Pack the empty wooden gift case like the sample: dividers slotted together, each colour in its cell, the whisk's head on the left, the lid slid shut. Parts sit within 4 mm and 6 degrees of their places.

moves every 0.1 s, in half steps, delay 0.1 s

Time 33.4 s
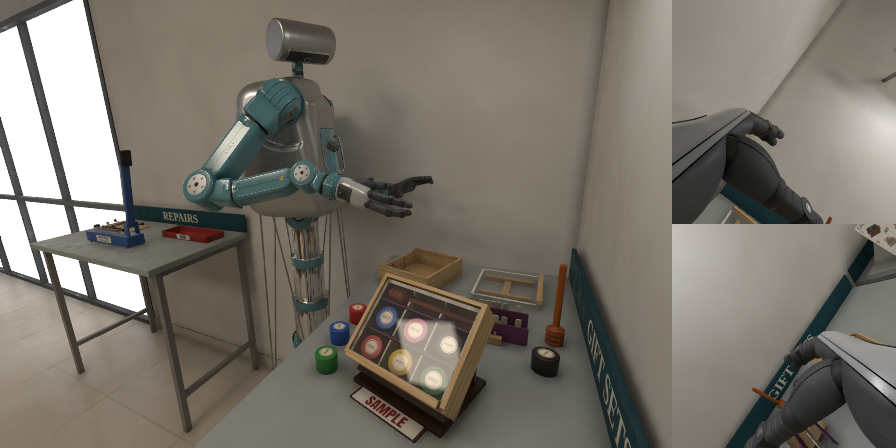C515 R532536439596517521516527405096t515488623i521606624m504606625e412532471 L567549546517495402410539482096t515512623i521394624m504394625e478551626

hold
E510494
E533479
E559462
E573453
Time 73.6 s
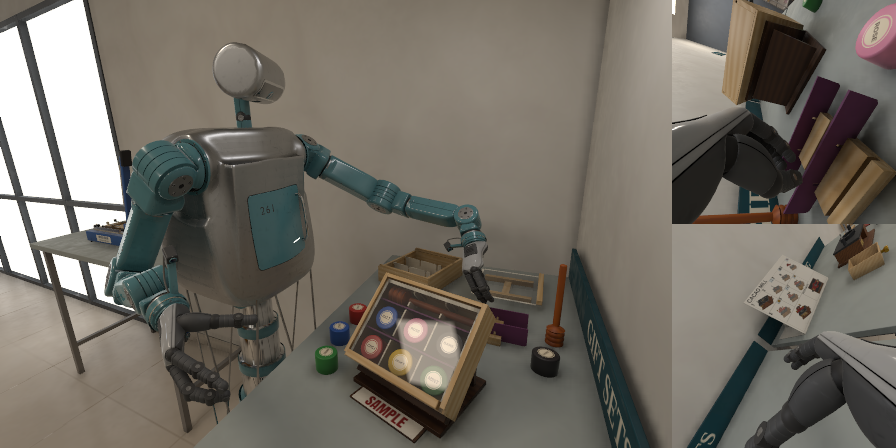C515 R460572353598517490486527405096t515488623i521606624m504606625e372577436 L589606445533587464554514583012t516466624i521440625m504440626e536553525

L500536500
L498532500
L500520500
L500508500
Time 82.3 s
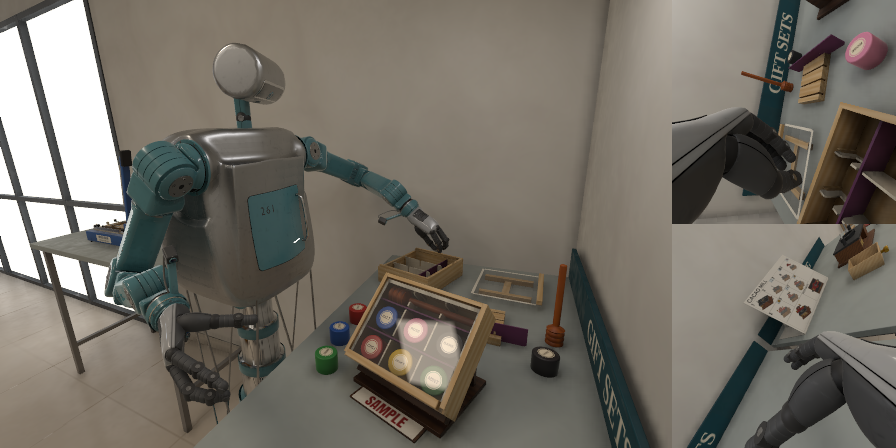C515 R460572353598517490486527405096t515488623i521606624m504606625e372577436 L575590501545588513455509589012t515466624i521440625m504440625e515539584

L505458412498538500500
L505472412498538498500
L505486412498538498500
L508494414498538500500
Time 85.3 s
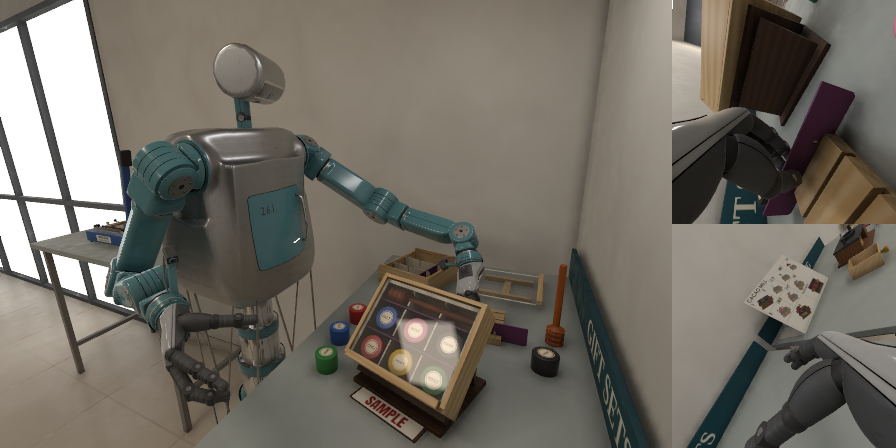C515 R460572353598517490486527405096t515488623i521606624m504606625e372577436 L580613429533587464555514582012t515466624i521440625m504440625e532558514

hold
Lt500495500i500505500m500505500
hold
Li500505500m500505500
Lt500496500i500506500m500506500
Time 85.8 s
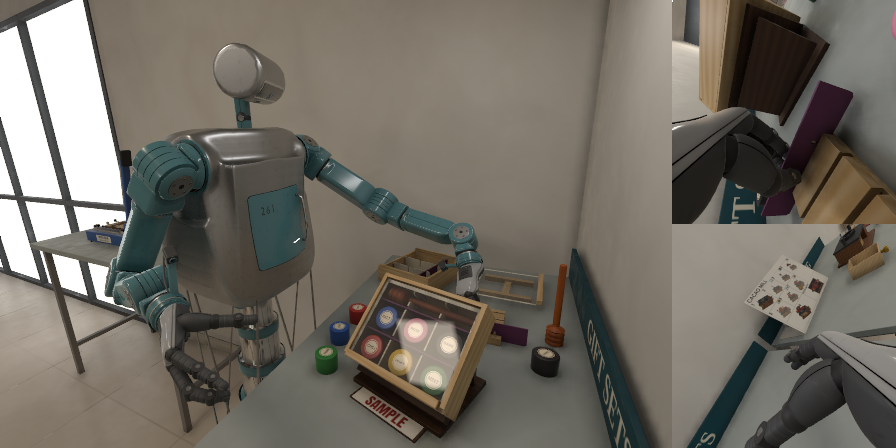C515 R460572353598517490486527405096t515488623i521606624m504606625e372577436 L580614429533587464555514582006t515464624i521443626m504443626e532558514

Lt500496500i500505500m500505500
Lt500500499i500503500m500501500
Lt501489496i500507497m501503498
Lt503477490i499514493m501506496
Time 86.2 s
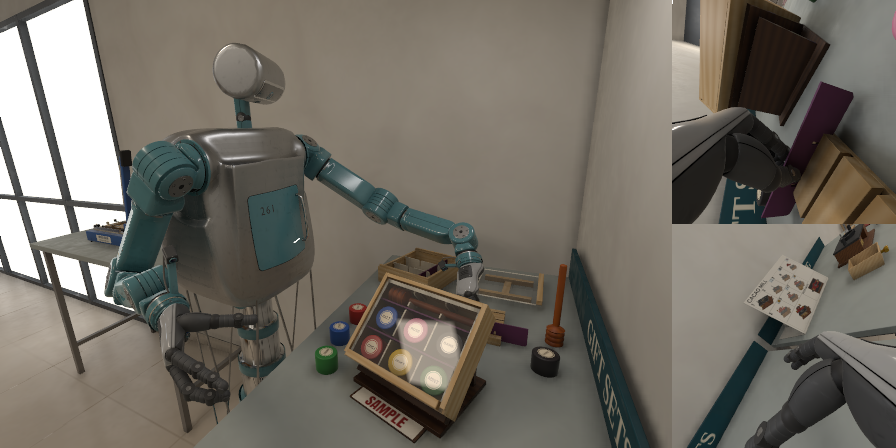C515 R459572353598517490486527405096t515488623i521606624m504606625e372577436 L580613429533587464555514582000t515462625i521447626m504447626e532558514

Lt504470485i498518490m501509494
hold
L500494500t503472486i497519490m500510495
L500484500
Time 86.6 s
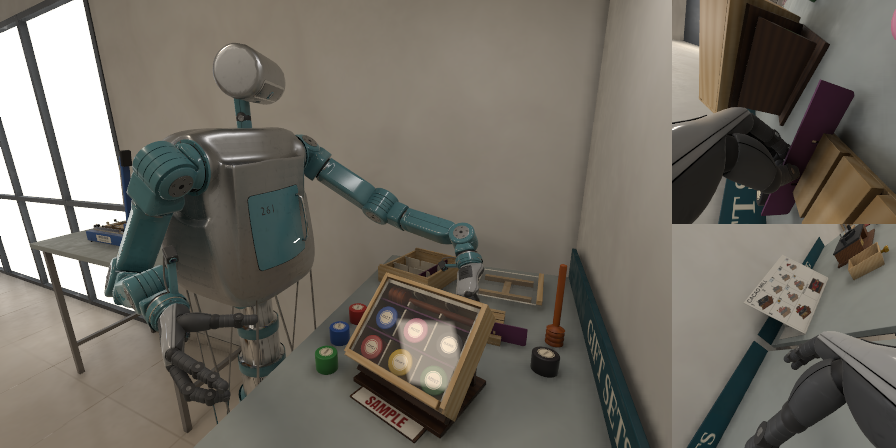C515 R460572353598517490486527405096t515488623i521606624m504606625e372577436 L580614429533587464555514582000t516459623i523448625m505447625e532558514

L500468500t503473487
L500450502
L500442512500496500500
L494448531500488500500
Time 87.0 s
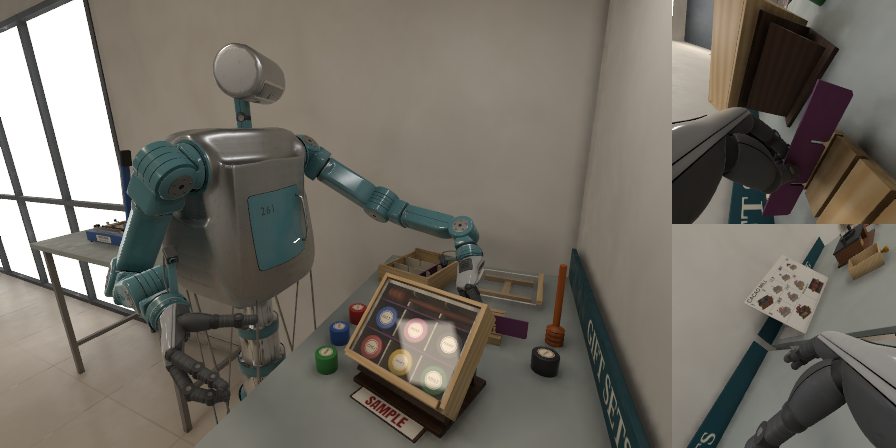C515 R460572353598517490486527405096t515488623i521606624m504606625e372577436 L580607429533587464555514583000t516459623i523448625m504447625e533557516

L488466556500478500500
L485480579498470498500e493504616
L481488592498466498500
L478490596500464498500
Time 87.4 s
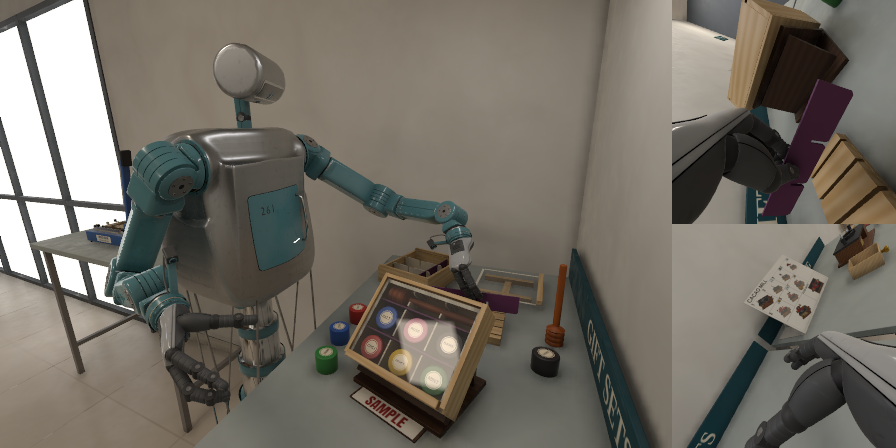C515 R460573353598517490486527405096t515488623i521606624m504606625e372577436 L578599440539587469542513590000t516459623i523448625m504447625e533557535

L479490594500462500500
L479490594498462500500
L479490594498462498500
L481490594500464498500
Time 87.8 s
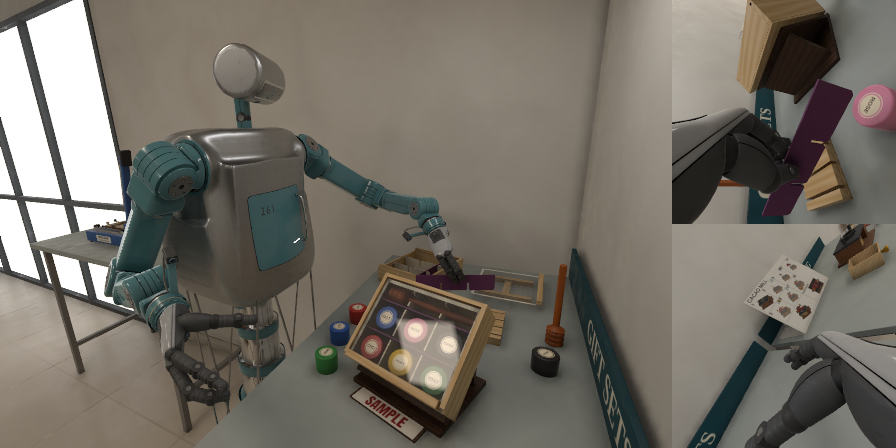C515 R460572353598517490486527405096t515488623i521606624m504606625e372577436 L574597461547586480516513598000t516459623i523448625m504447625e527555558

L481492594500464500500
L482492596500462500500
L484492595502460498500e449478566
L484492595502462498500e450472560
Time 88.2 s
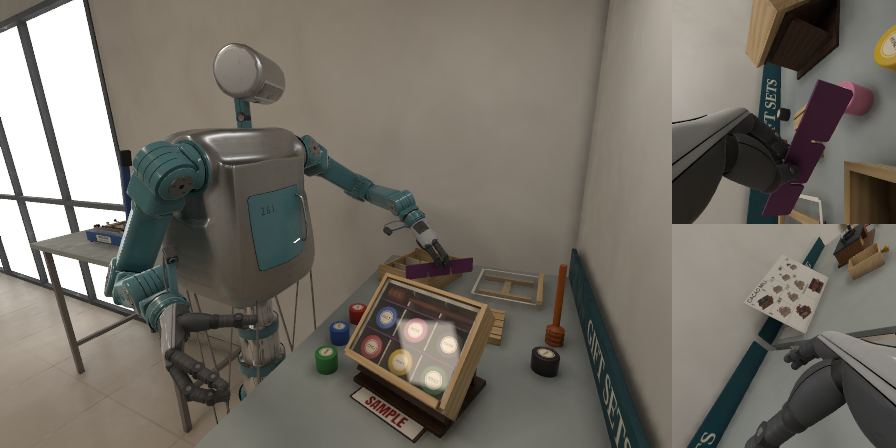C515 R460572353598517490486527405096t515488623i521606624m504606625e372577436 L570595482551586493490514599000t516459623i523448625m504447625e517551575

L484494595502462500500
L484492595502462500500
L484492595502462498500
L482494596502462498500e444468543
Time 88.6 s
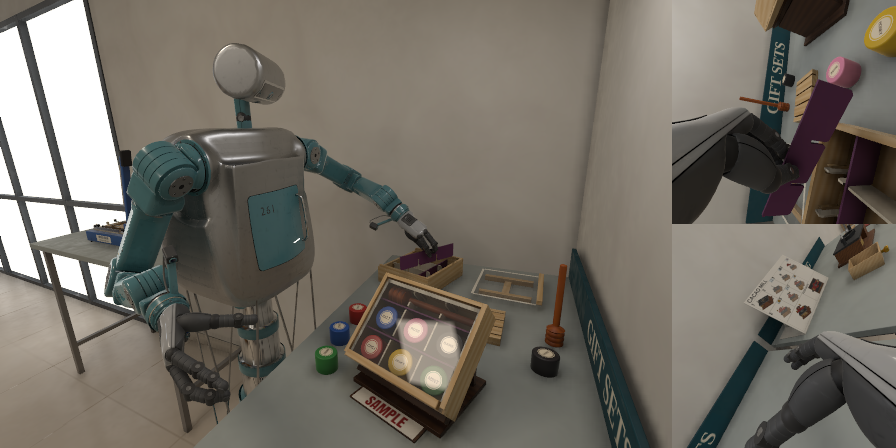C515 R460572353598517490486527405096t515488623i521606624m504606625e372577436 L567593503552585508463513592000t516459623i523448625m504447625e507543587

L482498587500464500500t504473487i497520490m501511494
L487508577502468500500
L492514556502478500500
L496516529502488500500
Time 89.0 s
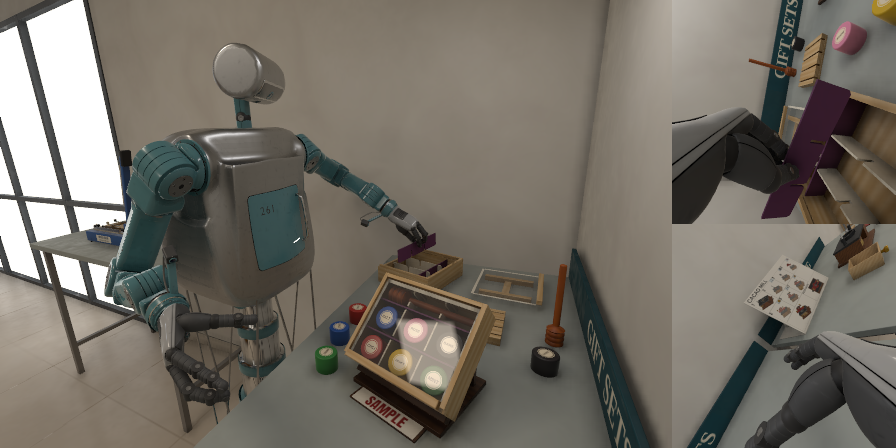C515 R459572353598516490486527405096t515488623i521606624m504606625e372577436 L563592521549584521442514580000t515459623i521447625m503448625e495540594

L497514510
hold
hold
hold
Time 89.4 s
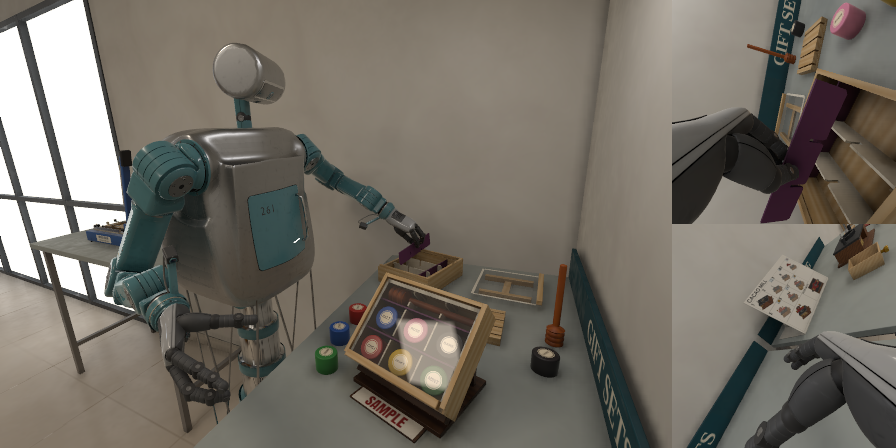C515 R460572353598517490486527405096t515488623i521606624m504606625e372577436 L563595525548584524438513577000t515459623i520447625m503448625e491542595

L502502500503504504500
L502504500503508506500
L502506500505510507500
L500508500505510507500
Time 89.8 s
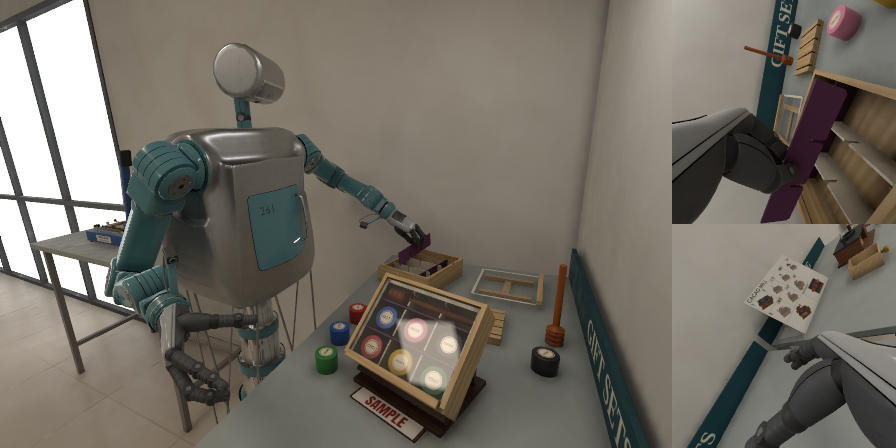C515 R460572353598517490486527405096t515488623i521606624m504606625e372577436 L563595525547585524440511579000t515459623i520447625m503448625e492540595

L502510500
L500514500500502502500
L500518498
L498520498
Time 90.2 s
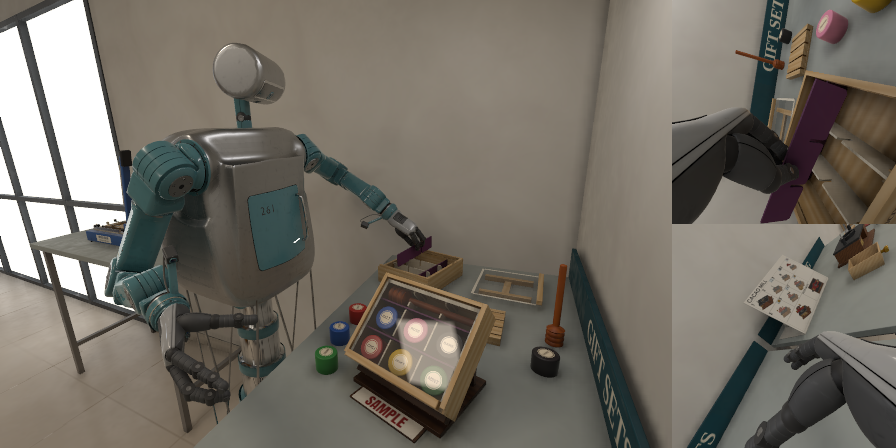C515 R460572353598517490486527405096t515488623i521606624m504606625e372577436 L563598525546586524443507582000t515459623i520447625m503448625e495537595

L495514497
L495506495
L495504497498502502500
L500504498497500505500
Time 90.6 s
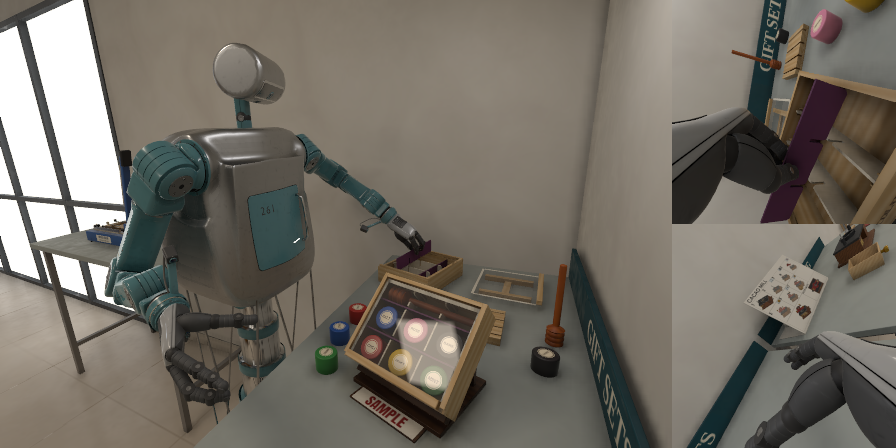C515 R460572353598517490486527405096t515488623i521606624m504606625e372577436 L562601524545586524443507582000t515459623i520447625m503448625e495540594

L502508502495500505500t503473487
L502512502493500505500
L502516502
L500522502498500502500
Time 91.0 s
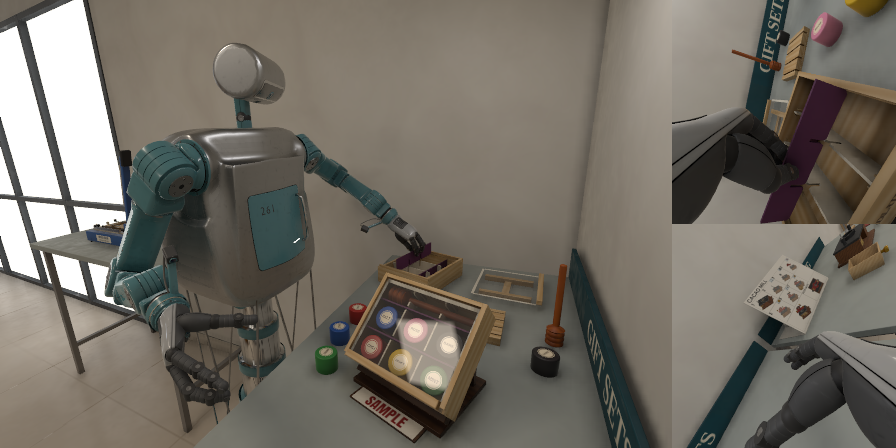C515 R460572353598517490486527405096t515488623i521606624m504606625e372577436 L562602524543588521443508582000t515459623i520447625m503448625e495539595

L500528502e501510496
L500530500
L500532500
L500532500
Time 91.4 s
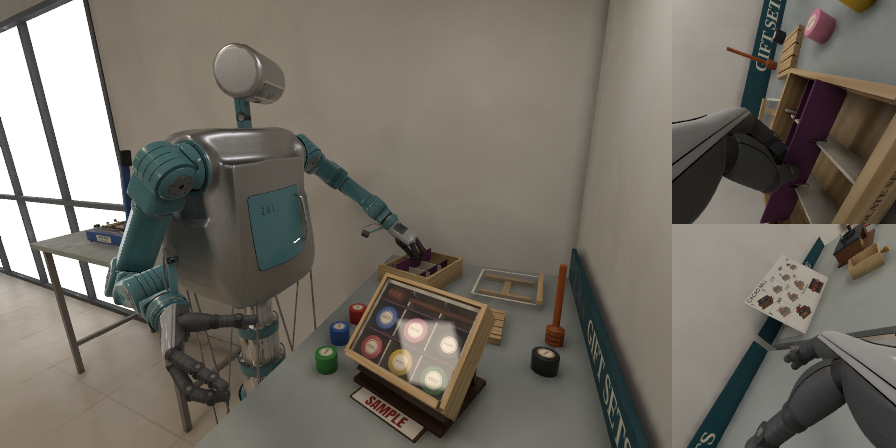C515 R460573353598517490486527405096t515488623i521606624m504606625e372577436 L562608524542589520443508582000t515459623i520447625m503448625e495541594

L500528500
L500522500
L500514500
hold
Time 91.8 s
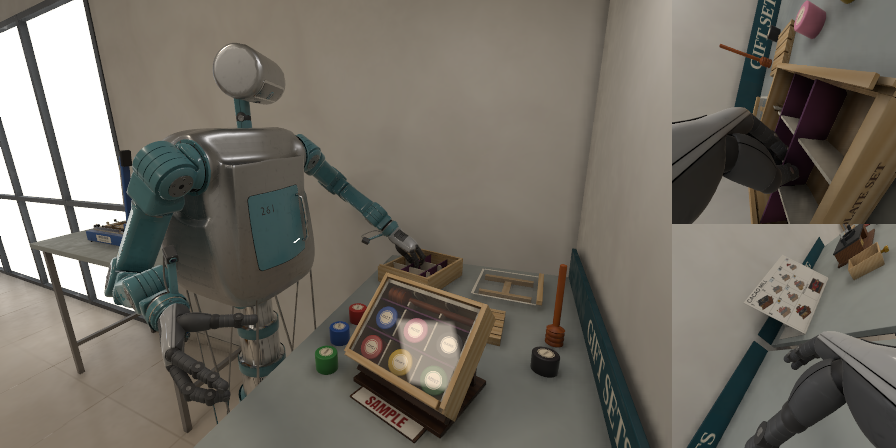C515 R460572353598517490486527405096t515488623i521606624m504606625e372577436 L562614524542589520443508582000t515459623i520447625m503448625e493546592

hold
Lt502479491i500516493m502507496
Lt500493498i500506498m501503499
Lt500501500i499500500m500499500
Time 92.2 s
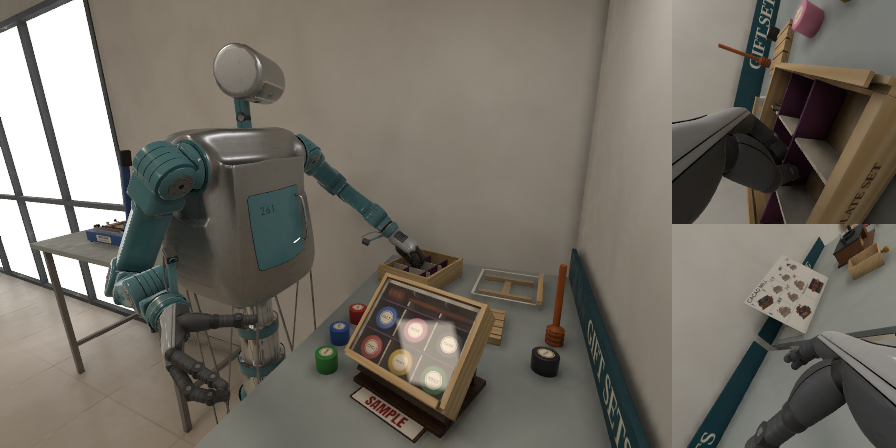C515 R460572353598517490486527405096t515488623i521606624m504606625e372577436 L562614524542589520443508582000t515459623i522447625m503448625e493547592

Li495498500
Lt500501500i498498500m499498500
Lt500502500i499498500m499498500
Lt500505500i499495500m499493500
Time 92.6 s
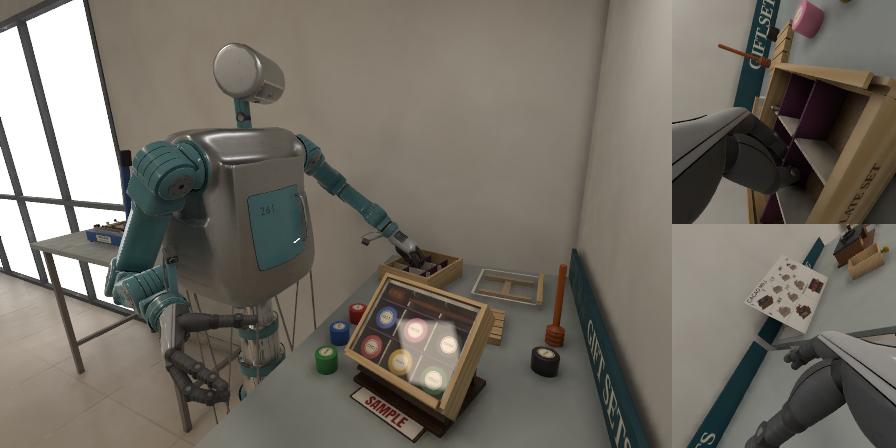C515 R459573353598517490486527405096t515488623i521606624m504606625e372577436 L562614524542589520443508582001t515462624i521445626m503446625e493547592

Lt500506500i500495500m501494500
Lt500503500
hold
L500498500
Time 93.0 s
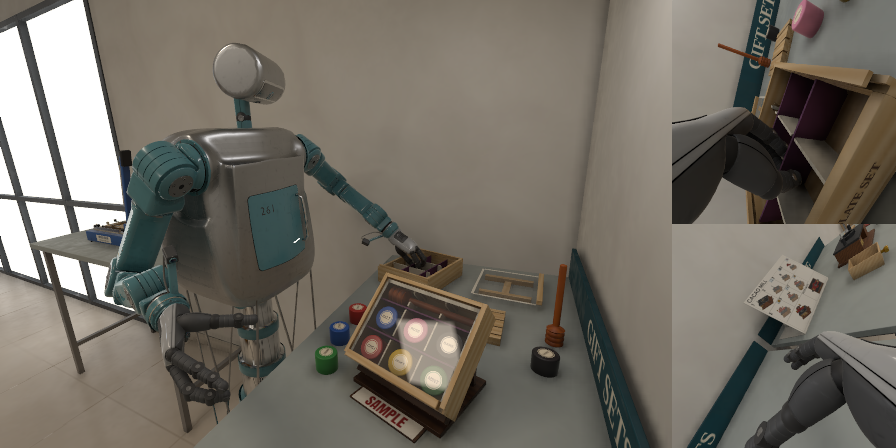C515 R460572353598517490486527405096t515488623i521606624m504606625e372577436 L562614524542589520443508582012t515467624i520440626m503440625e493547592

L500488500
L500476500
L500456500
L498440498
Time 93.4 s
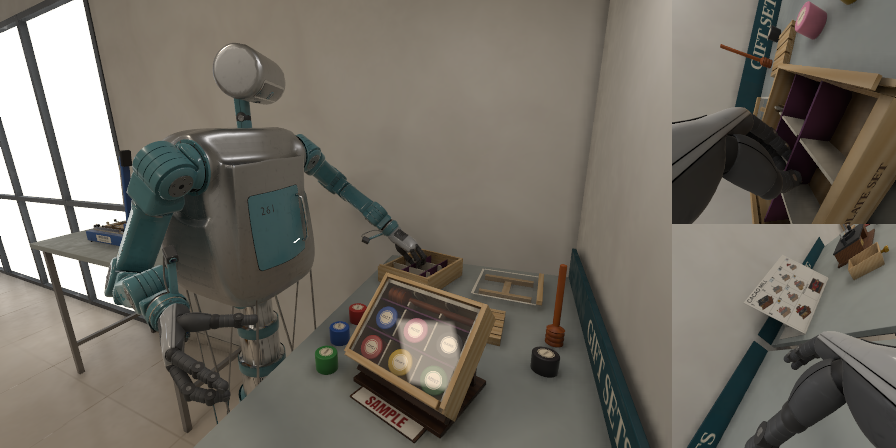C515 R460572353598517490486527405096t515488623i521606624m504606625e372577436 L562612524542589520443509582012t515466624i520440626m504440625e494545593

L489440483501502504500
L479452467499506506500
L463472443497510510500
L453488424498512514500
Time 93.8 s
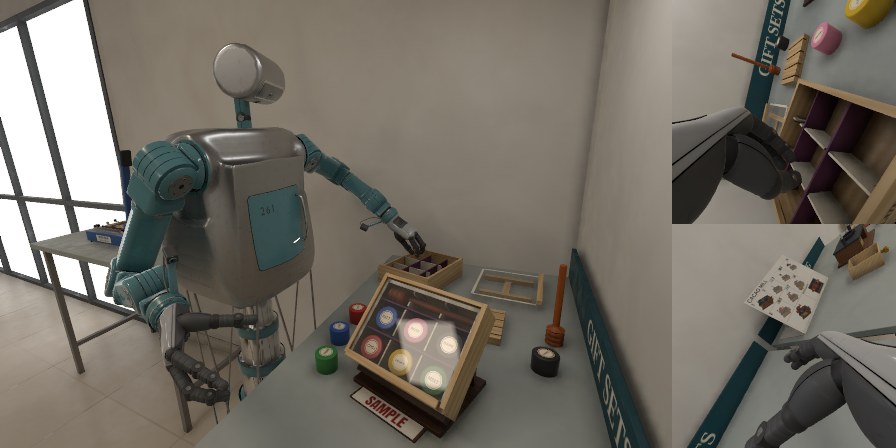C515 R460572353598517490486527405096t515488623i521606624m504606625e372577436 L560600521540590519445507583012t515466624i520440626m504440625e498536594

L447496413496512517500
L444498409496514517500
L442500407496516517500
L442498407496516517500
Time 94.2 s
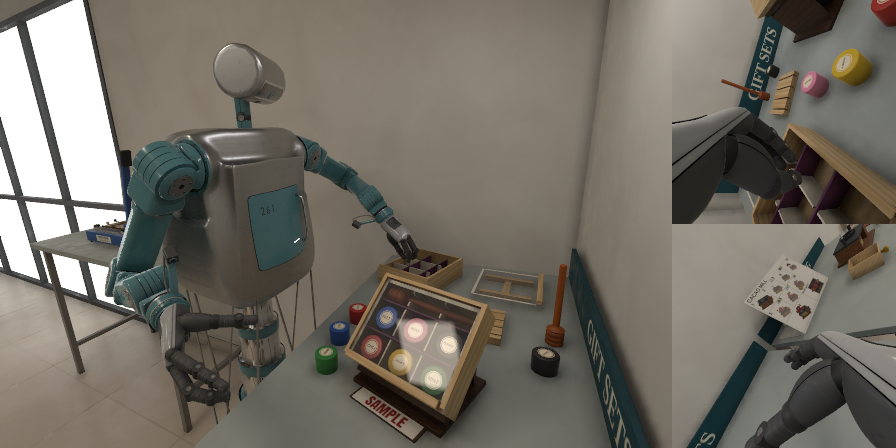C515 R460573353598517490486527405096t515488623i521606624m504606625e372577436 L549599503531594514452503587012t515466624i520440626m504440625e505544588

L442498407494516517500
L442498407494516517500
L442498407496514517500
L442500407497514519500
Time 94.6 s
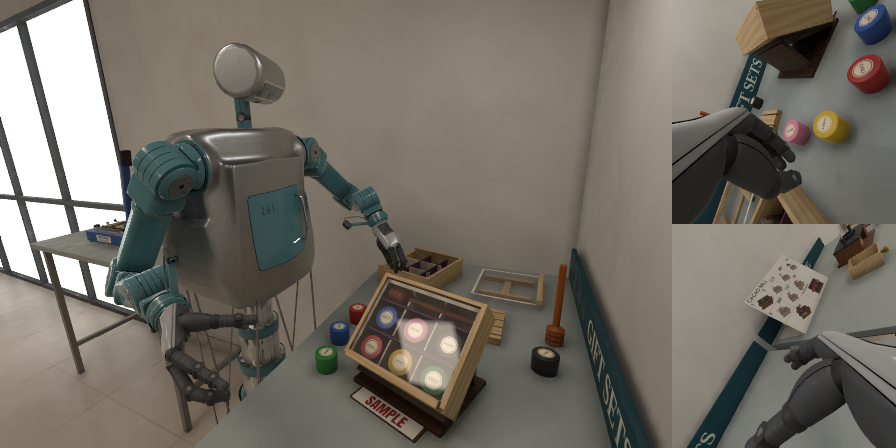C515 R460572353598517490486527405096t515488623i521606624m504606625e372577436 L536599483521597508462501592012t515466624i520440626m504440625e508562573

L444500407495514519500
L444500409494516517500
L442500409496516517500
L442500409496514517500
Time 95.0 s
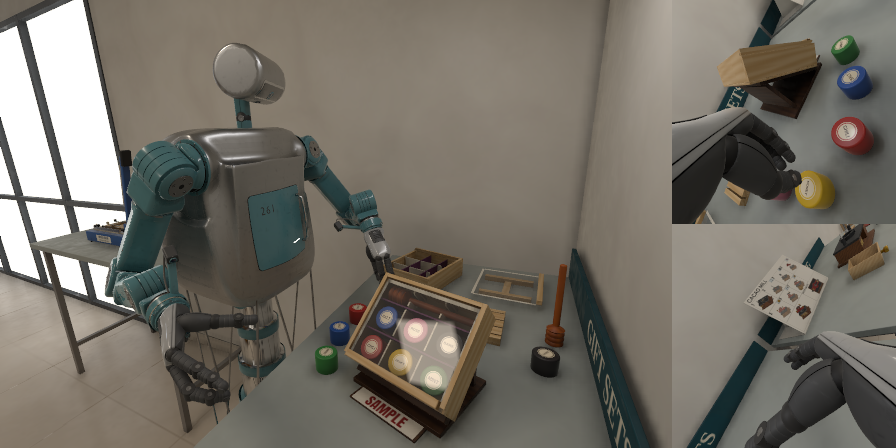C515 R460572353598517490486527405096t515488623i521606624m504606625e372577436 L524599463509600504472499596012t515466624i520439626m504440625e510573554

L444500407496514517500
L444500407494514517500
L442500407494514517500
L442500409496514517500
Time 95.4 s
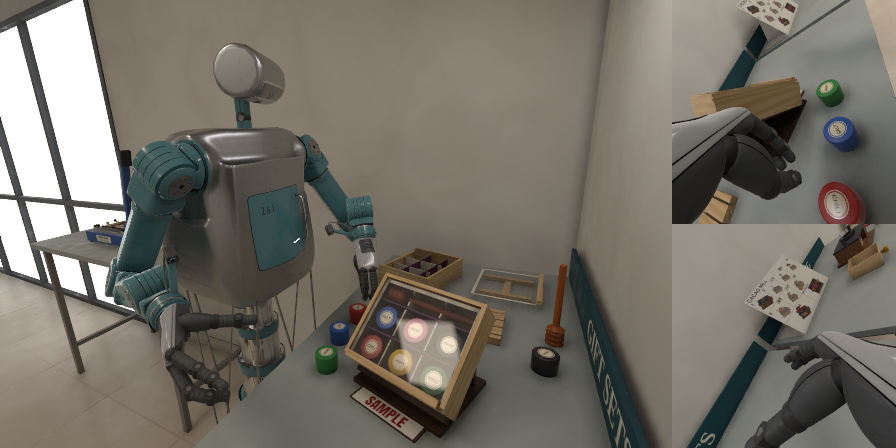C515 R460572353598517490486527405096t515488623i521606624m504606625e372577436 L511599444497600501483499598012t515466624i520439626m504440625e510579533

L442500409496514517500
L444500407494514517500
L444500409494514517500
L447502415496514517500
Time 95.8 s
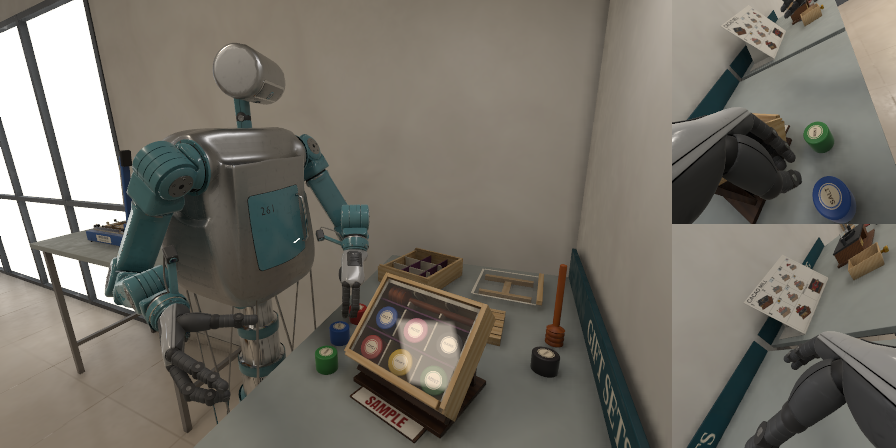C515 R460572353598517490486527405096t515488623i521606624m504606625e372577436 L498599424485599499493500600012t515466624i520439626m504440625e507580515

L458512431496512513500
L470520450495508509500
L484522474
L493520491498500502500
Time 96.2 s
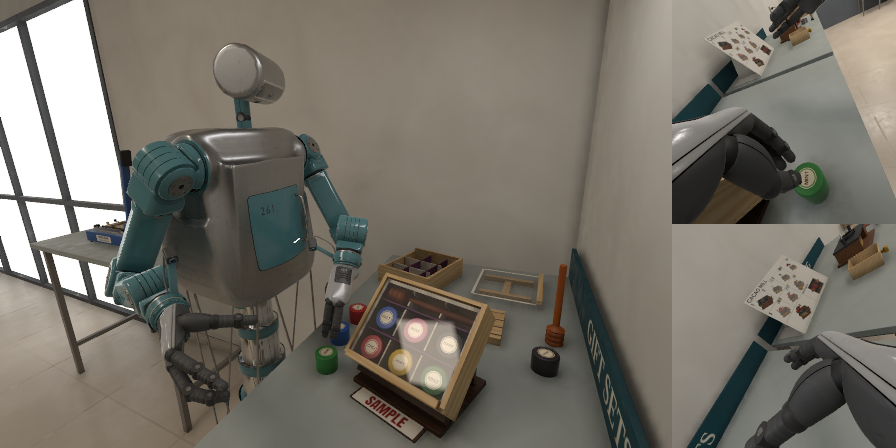C515 R460573353598517490486527405096t515488623i521606624m504606625e372577436 L489601409475597499502502600012t515466624i520439626m504440625e503578502

L500514500
hold
hold
hold
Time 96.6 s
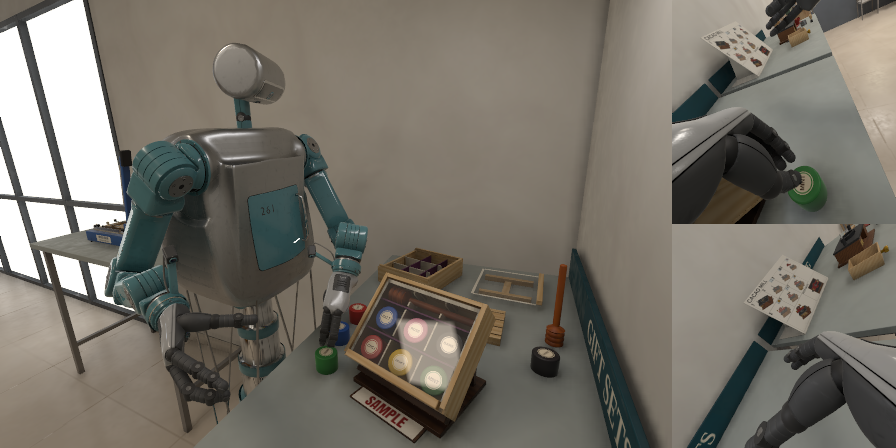C515 R460572353598517490486527405096t515488623i521606624m504606625e372577436 L488604408474597498502502600012t515466624i520439626m504440625e502578501

Lt500502501i501498501m500501500
Lt500511502i500487502m501506496
Lt500527503i498471502m502518476
Lt500537500i496462498m502516460
Lt501534498i495467496m502508459
